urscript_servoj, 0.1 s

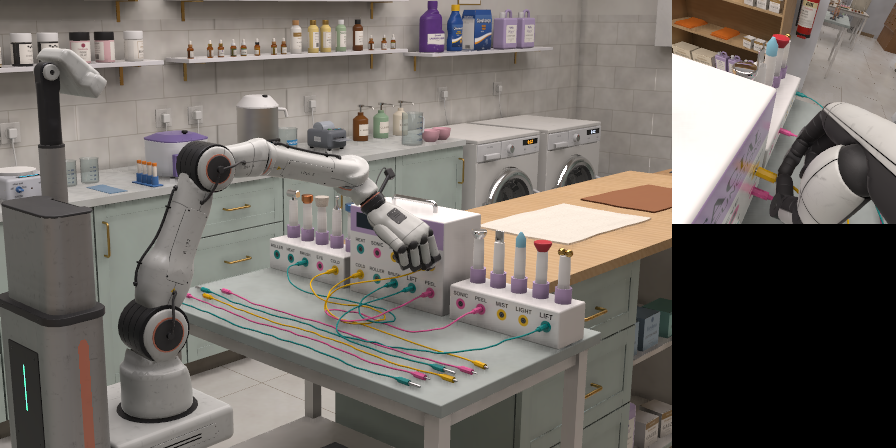R joints 5 17 88 -60 69 92, 720 -176 122, 37 1 -93, -1 -100 -2, 0, tips 24 58 154, 27 74 156, 9 62 98, -14 57 88, -30 57 79. Torso joints 309. Base. Camera -1009 -1598 746, 69 69 -22, 70 -71 0
servoj([0.0832, 0.2988, 1.5308, -1.0533, 1.2024, 1.5991])
rq_move(255)
set_thumb([0.024, 0.058, 0.154])
set_index([0.027, 0.074, 0.156])
set_middle([0.009, 0.062, 0.098])
set_ring([-0.014, 0.057, 0.088])
set_little([-0.030, 0.057, 0.079])
set_torso([0.309])
set_base([0.000, 0.000, 0.0000])

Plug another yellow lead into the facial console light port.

servoj([0.0792, 0.3226, 1.4979, -1.0549, 1.2077, 1.5932])
set_thumb([0.025, 0.060, 0.153])
set_index([0.028, 0.071, 0.154])
set_middle([0.009, 0.063, 0.096])
set_ring([-0.014, 0.058, 0.085])
set_little([-0.030, 0.057, 0.077])
